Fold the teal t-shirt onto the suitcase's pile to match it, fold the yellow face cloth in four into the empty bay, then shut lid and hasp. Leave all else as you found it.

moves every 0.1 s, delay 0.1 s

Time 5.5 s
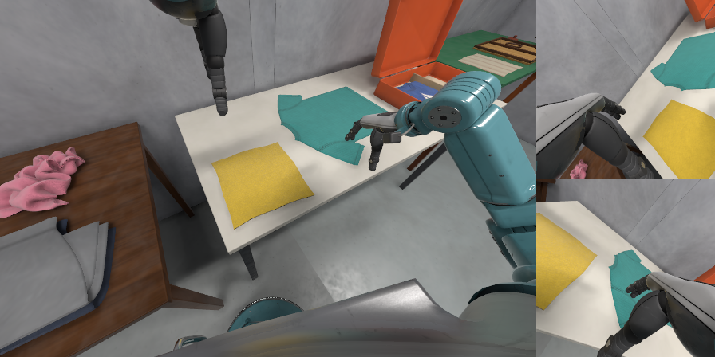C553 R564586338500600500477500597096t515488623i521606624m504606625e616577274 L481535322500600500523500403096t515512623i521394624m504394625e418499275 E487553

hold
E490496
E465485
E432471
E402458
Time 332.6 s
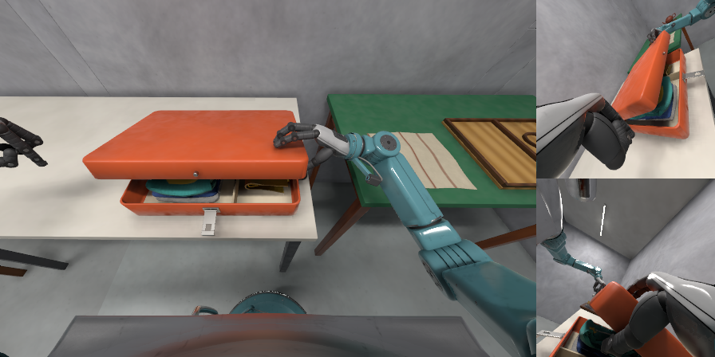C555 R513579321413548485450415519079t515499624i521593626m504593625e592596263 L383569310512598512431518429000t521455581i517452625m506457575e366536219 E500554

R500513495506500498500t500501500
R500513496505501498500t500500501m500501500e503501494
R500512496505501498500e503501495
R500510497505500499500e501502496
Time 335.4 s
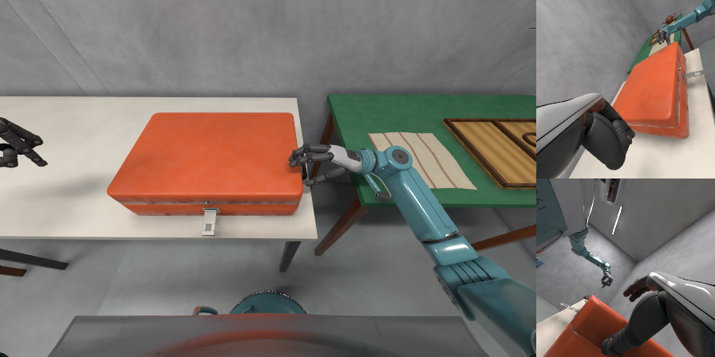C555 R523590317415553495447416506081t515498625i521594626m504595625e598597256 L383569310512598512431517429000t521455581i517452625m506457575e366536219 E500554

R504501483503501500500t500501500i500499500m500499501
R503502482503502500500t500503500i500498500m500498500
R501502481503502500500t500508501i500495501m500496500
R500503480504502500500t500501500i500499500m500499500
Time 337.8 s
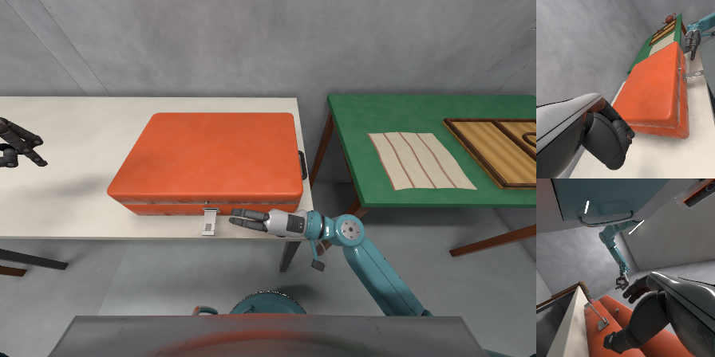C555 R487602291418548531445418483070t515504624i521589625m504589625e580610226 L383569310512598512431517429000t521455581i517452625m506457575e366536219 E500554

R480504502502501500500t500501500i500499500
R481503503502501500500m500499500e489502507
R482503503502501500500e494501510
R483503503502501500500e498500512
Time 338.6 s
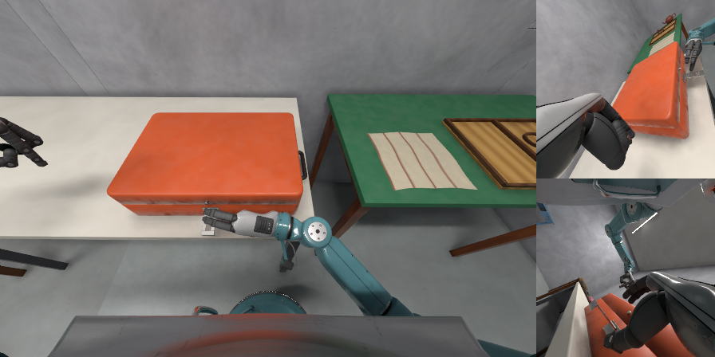C555 R471605293420547537444419481068t515505624i521588625m504589625e572611233 L383569310512598512431517429000t521455581i517452625m506457575e366536219 E500554

hold
hold
hold
R496500500e500500505
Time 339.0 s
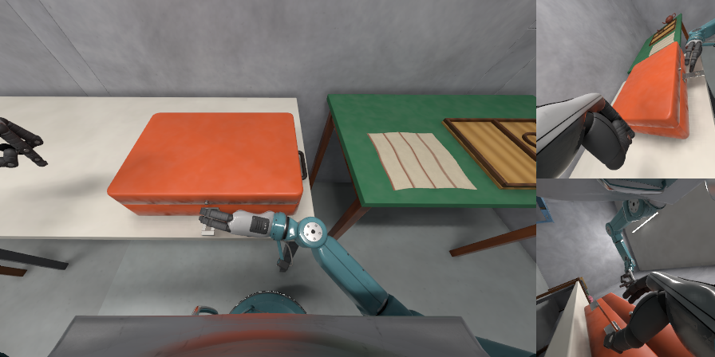C555 R470605294420546538444419481068t515505624i521588625m504589625e572611233 L383569310512598512431518429000t521455581i517452625m506457575e366536219 E500554

R492500500e500500508
R490500500e499500509
R490500500e498499509
R490500499e498499508
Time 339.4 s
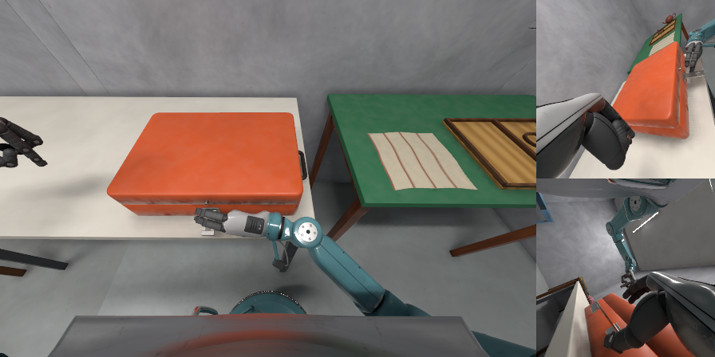C555 R467605294420546538444419481068t515505624i521588625m504589625e572611235 L383569310512598512431517429000t521455581i517452625m506457575e366536219 E500554

R490500499e498499508
R490500500e498499509
R490500499e497499509
R490500499
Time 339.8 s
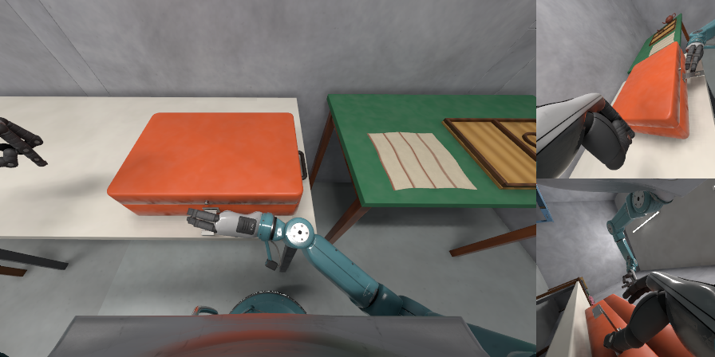C555 R463605294420546538444419481068t515505624i521588625m504589625e571611239 L383569310512598512431517429000t521455581i517452625m506457575e366536219 E500554

R491499500
R494498500
R498498499
R500497498
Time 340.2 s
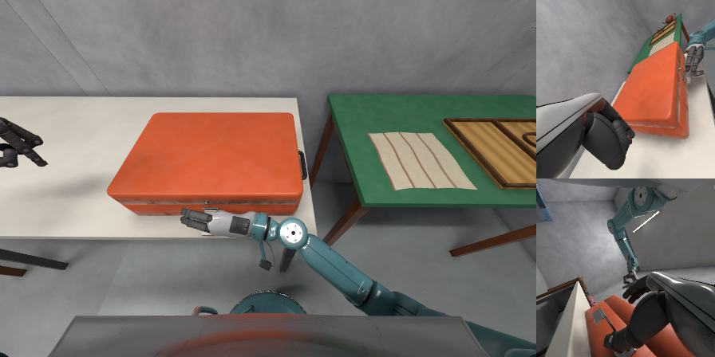C555 R459605293420546538444419481069t515505624i521588625m504589625e569611241 L383569310512598512431517429000t521455581i517452625m506457575e366536219 E500554

R500496498
R500495498
R500494498t500501500
R500493499
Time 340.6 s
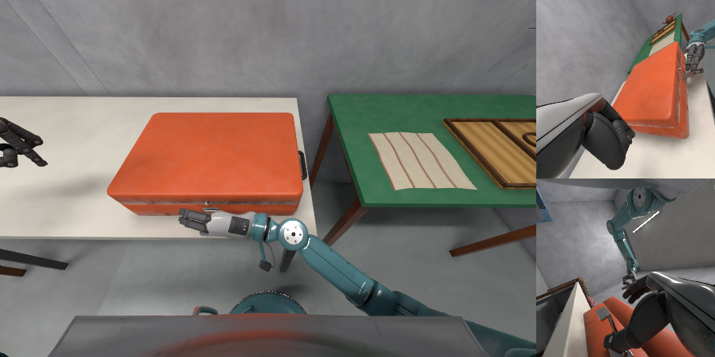C555 R459603292420546538444419481069t515505624i521588625m504589625e569611241 L383569310512598512431518429000t521455581i517452625m506457575e366536219 E500554

R500493499t500502500
R500494500
R500494500
R499494500
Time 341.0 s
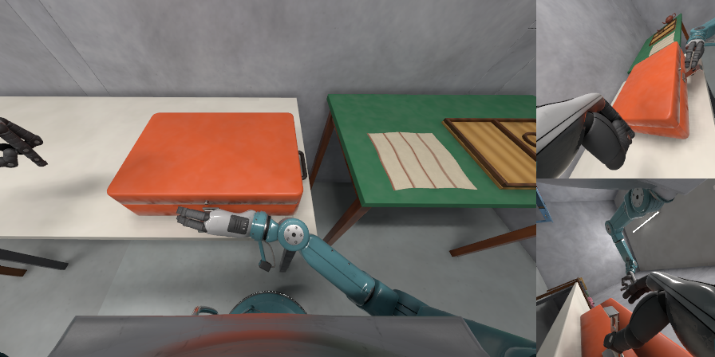C555 R459601292420546538444419481068t515505624i521588625m504589625e569611242 L383569310512598512431518429000t521455581i517452625m506457575e366536219 E500554

R499495500
R500495501
R500495502
R500495502
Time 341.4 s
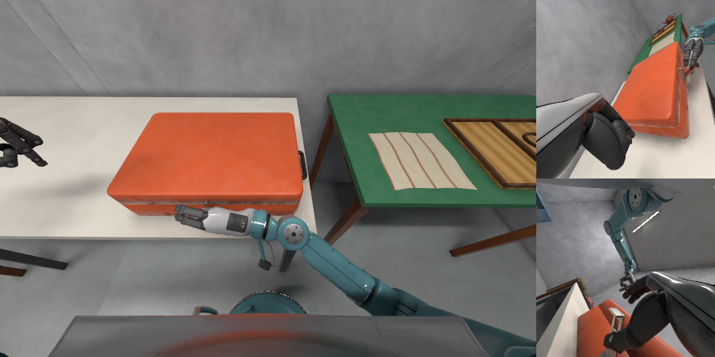C555 R459598292420546538444419481068t515505624i521588625m504589625e569610242 L383569310512598512431518429000t521455581i517452625m506457575e366536219 E500554

R500495502
R500495503
R500495503
R500496503e502498508
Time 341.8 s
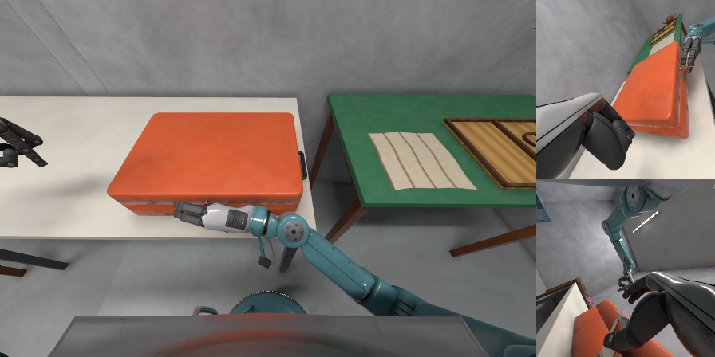C555 R459596294420546538444419481068t515506624i521588625m504589625e568610243 L383569310512598512431518429000t521455581i517452625m506457575e366536219 E500554

R500497504e504497511
R500498504e504497511
R499497503e504497510
R499498503e502498507
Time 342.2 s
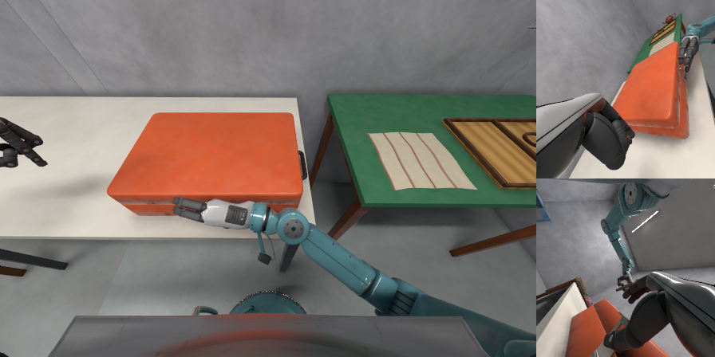C555 R459595295420546538444419481068t516506624i521588625m504589625e570609247 L383569310512598512431517429000t521455581i517452625m506457575e366536219 E500554

R500498504
R500498503
R500498503
R500499503t499500500
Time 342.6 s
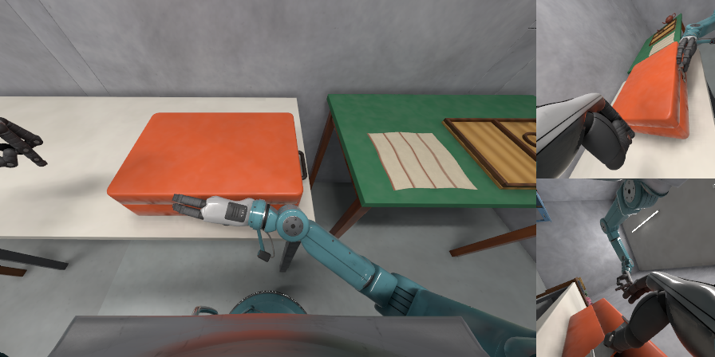C555 R459594296420546538444419481067t515506624i521588625m504589625e570609249 L383569310512598512431518429000t521455581i517452625m506457575e366536219 E500554

Rt500499500
hold
Rt499499500
hold
Rt498498500
R500500501
hold
R500500502t497498500
hold
R500500503
hold
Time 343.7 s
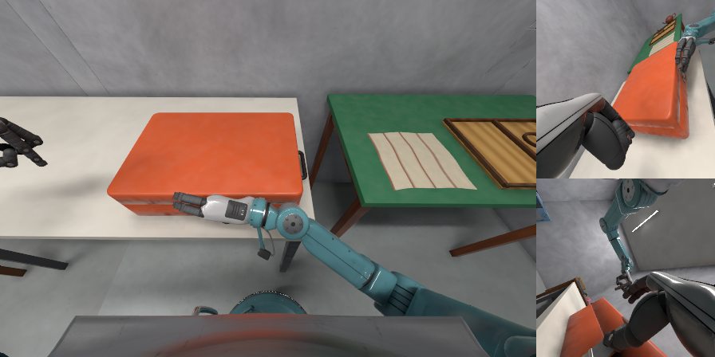C555 R459594297420547537444419481067t517506625i521588625m504589625e570609250 L383569310512598512431518429000t521455581i517452625m506457575e366536219 E500554

R500500503t495497500
hold
Rt494497499
hold
Rt493497499
Rt492496499
R501500500
R502500498t492496499
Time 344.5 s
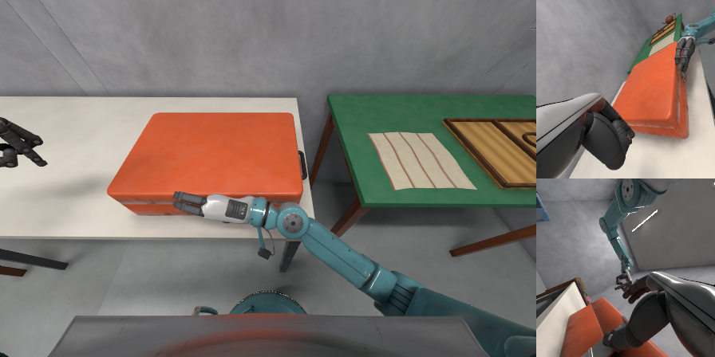C555 R459594297420547537444419481067t517506624i521588625m504589625e570609250 L383569310512598513431518429000t521455581i517452625m506457575e366536219 E500554

R504500496t492496499 L500500500
R506499495
R506499494
R506499493t498499500
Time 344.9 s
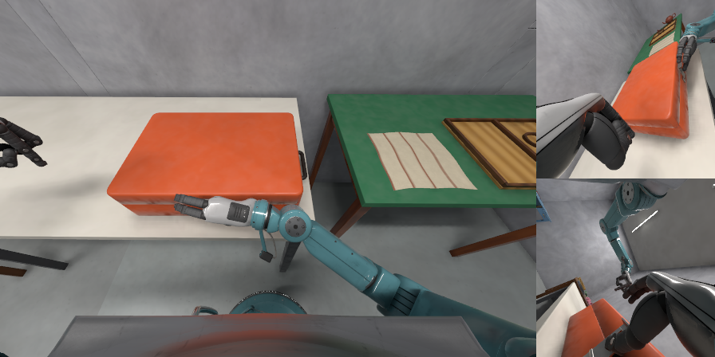C555 R461594296420546538444419481070t511504624i521588625m504589625e571609249 L383569310512598512431518429000t521455581i517452625m506457575e366536219 E500554

R507500492t503501501
R508499492t505503501
R509499494t505503501
R509498495t503501500i500501500m500501500
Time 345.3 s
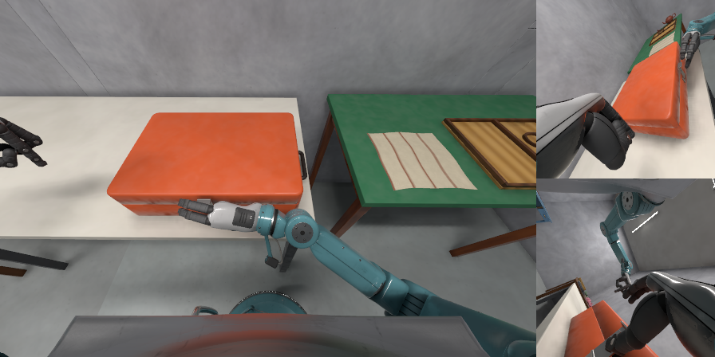C555 R464593292420546538444419481070t512504624i521588625m504589625e575609246 L383569310512598512431518429000t521455581i517452625m506457575e366536219 E500554

R510497496499500499500
R511494497498500498500t501498500i500502500m500502500
R511490499497500497500
R511485501496501497500t500497500i500502500m500502500
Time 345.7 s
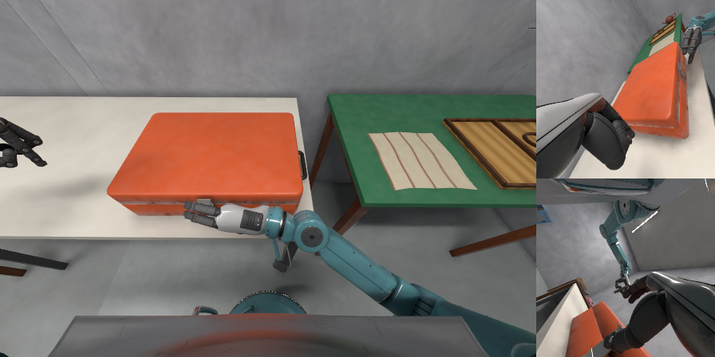C555 R468592291421548537443420482070t515505624i521589625m504590625e578609244 L383569310512598512431518429000t521455581i517452625m506457575e366536219 E500554

R512481503496501497500i500502500m500502500
R513478504496501496500t500497500i500503500m500503500
R514477506496501496500t500497500i500503500m500503500
R514476506496501497500
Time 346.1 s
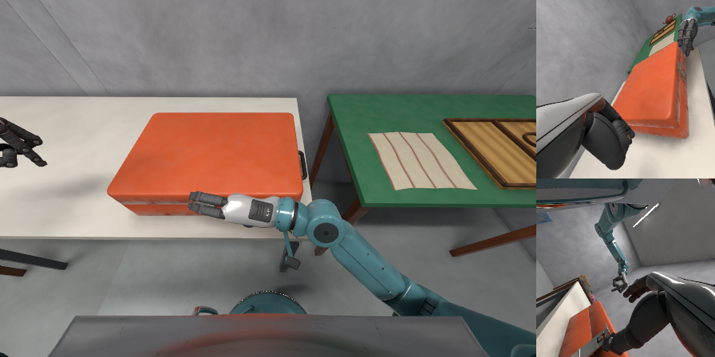C555 R473584292424554535439422487075t515502624i521592625m504592625e577609244 L383569310512598512431518429000t521455581i517452625m506457575e366536219 E500554

R516477506496501497500t500498500i500503500m500503500
R518478506495501496500t500497500i500503500m500503500e500496514
R521481507494501495500t500497500i500503500m500503500
R523483507493502494500t500497500i500502500m500502500
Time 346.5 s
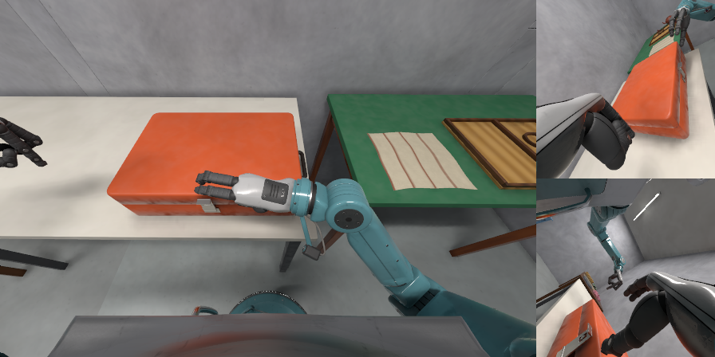C555 R480575294427560533435425493083t515498624i521596625m504596625e577607250 L383569310512598512431518429000t521455581i517452625m506457575e366536219 E500554

R526485508493502494500t500498500i500502500m500503500
R529485509493502494500t500498500i500502500m500503500
R532486510493501494500t500498500i500503500m500503500
R534486510493501494500t500497500m500502500e521483518
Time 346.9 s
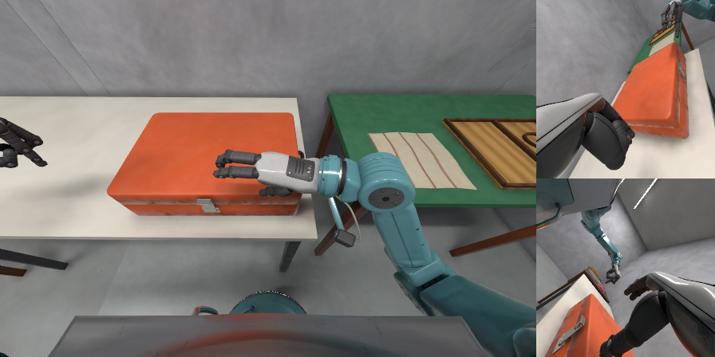C555 R492568297434569528428430502089t515495624i521599625m504599625e583603258 L383569310512598512431518429000t521455581i517452625m506457575e366536219 E500554

R535487511493502494500i500502500m500502500
R536488511494502494500t500498500i500502500m500503500
R536490511494501494500t500498500
R536491512494501495500t500498500i500502500m500503500
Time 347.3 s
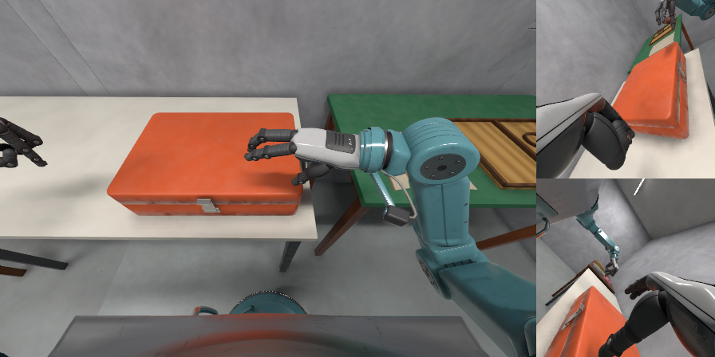C555 R507563301441577522423438511096t515491624i521603625m504602626e593595265 L383569310512598512431518429000t521455581i517452625m506457575e366536219 E500554

R535492512494501495500
R533492511495501495500t501498500i500502500m500502500
R531493510496501496500e515487502
R529494509496501496500t500498500i500502499m500502500e512489500
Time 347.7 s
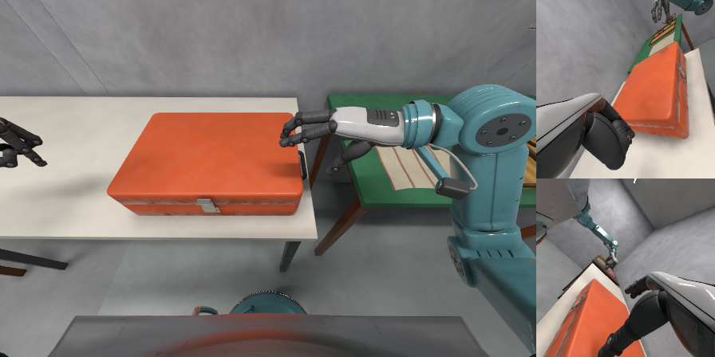C555 R524559306447584516418445517096t515489624i521604625m504605626e604586266 L383569310512598512431518429000t521455581i517452625m506457575e366536219 E500554

R526495508496501496500
R521496506497501497500
R512498504
R504499502
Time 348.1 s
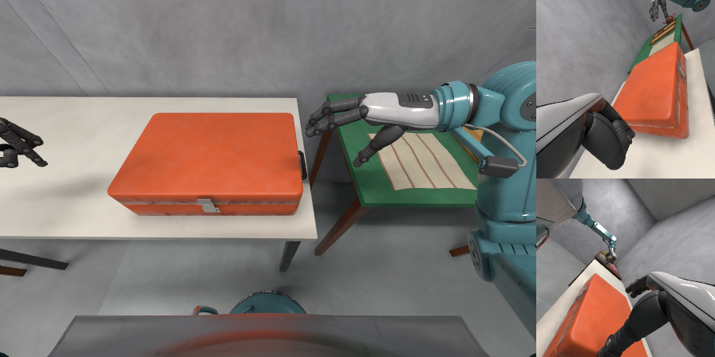C555 R533558309451586512416449520096t515487623i522605624m504606626e607583266 L383569310512598512431518429000t521455581i517452625m506457575e366536219 E500554

hold
hold
Lt500500502i500497501
Lt499502517i499483504m500499511
Lt497519538i500463504m499490532
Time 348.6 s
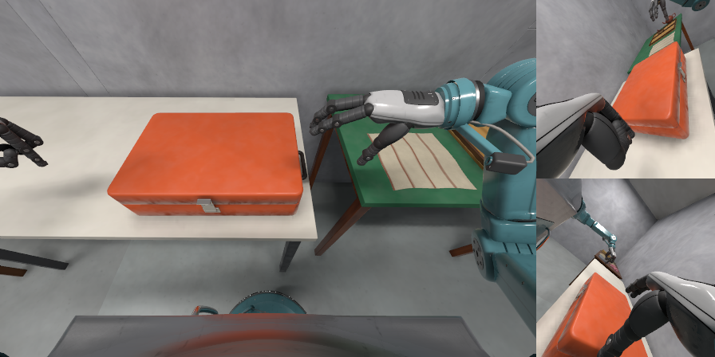C555 R534557310451586512416450521096t515488623i522605624m504606626e608582266 L383569310512598512431518429000t521455581i517452625m506457575e366536219 E500554

Lt495542540i502454500m498461546
Lt496552524i505460496m498441537
Li502476495m499456518
Lt499519499i502489497m500475502
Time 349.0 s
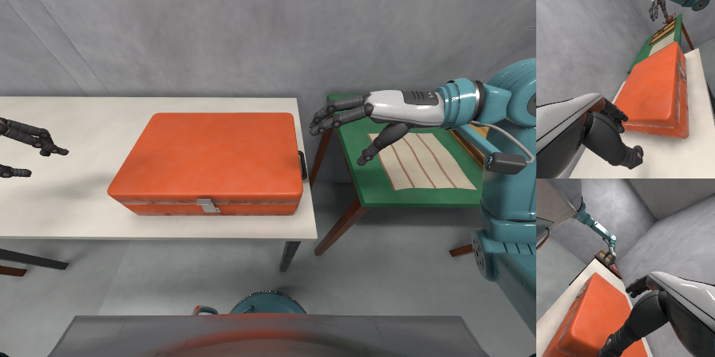C555 R534557310451587512416450521096t515488623i522605624m504606626e608582266 L383569310512598512431517429063t516492625i519406627m504422623e366536219 E500554

Lt499508498m500489499
hold
Lm500496500
B496500500
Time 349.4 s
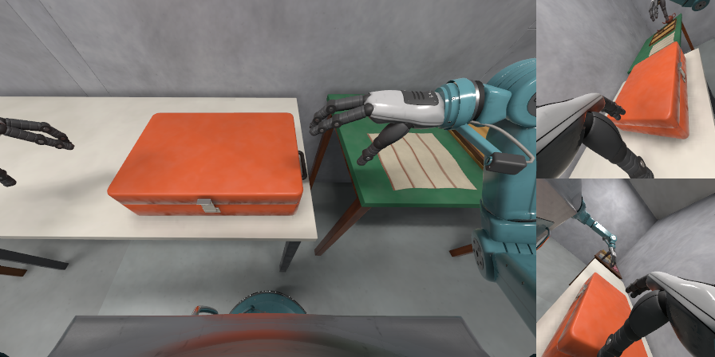C555 R534557310451587512416450521096t515488623i522605624m504606626e608582266 L383569310512598512431518429096t515512623i521395624m504395625e366536219 E500554

B485500500
B470500501
B456500501
B448500501
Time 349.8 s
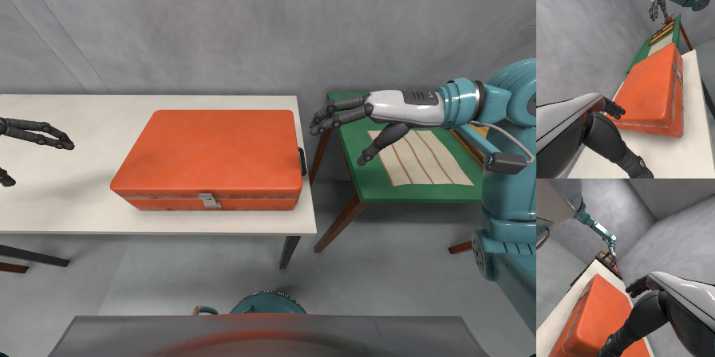C555 R534558309451587512416450521096t515488623i522605624m504606626e608582266 L383569310512599512431517429096t515512623i521395624m504394625e366536218 E500554

B446500501
B450500501
B459500501
B472500500
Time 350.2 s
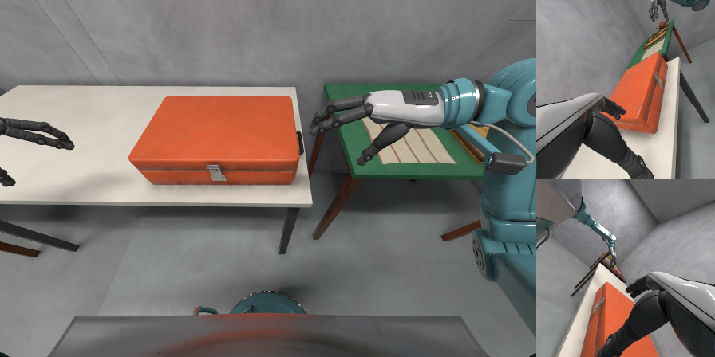C555 R534557310451586512416450521096t515488623i522605624m504606626e608583267 L383569310512598513431518429096t515512623i521395624m504394625e366536220 E500554

B488500500
hold
hold
B499500500
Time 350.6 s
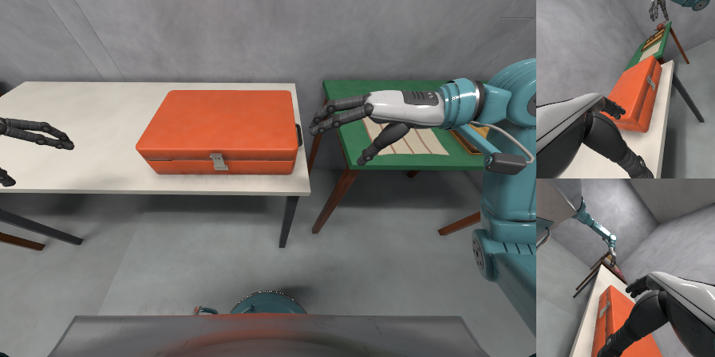C555 R534557310451586513416450521096t515488623i522605624m504606626e608583266 L383569310512598513431518429096t515512623i521395624m504394625e366536219 E500554

hold
hold
hold
hold
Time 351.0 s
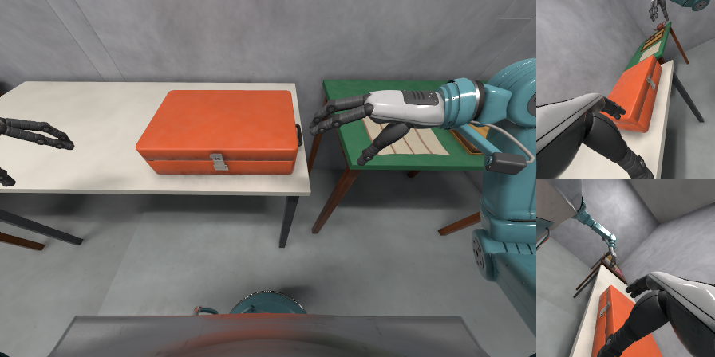C555 R534557310451586512416450521096t515488623i522605624m504606626e608582267 L383569310512598513431518429096t515512623i521395624m504394625e366536219 E500554

hold
hold
hold
hold
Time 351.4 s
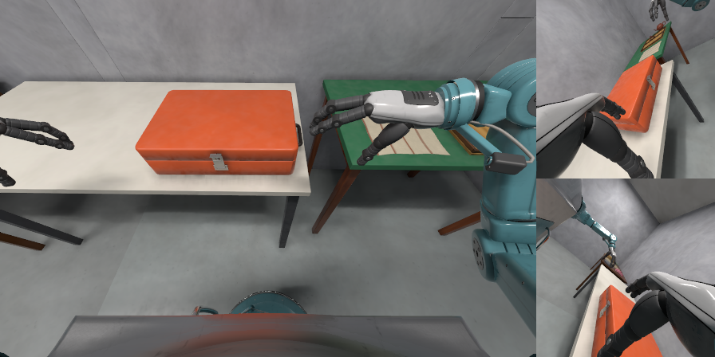C555 R534557310451586512416450521096t515488623i522605624m504606626e608582266 L383569310512598512431518429096t515512623i521395624m504394625e366536219 E500554

hold
hold
hold
hold
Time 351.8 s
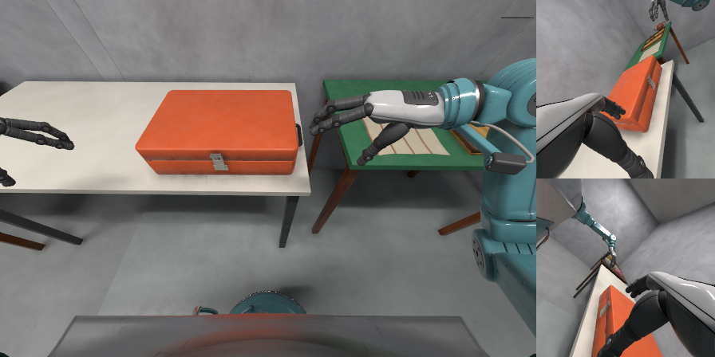C555 R534557310451586512416450521096t515488623i522605624m504606626e608582266 L383569310512598512431518429096t515512623i521395624m504394625e366536219 E500554

done
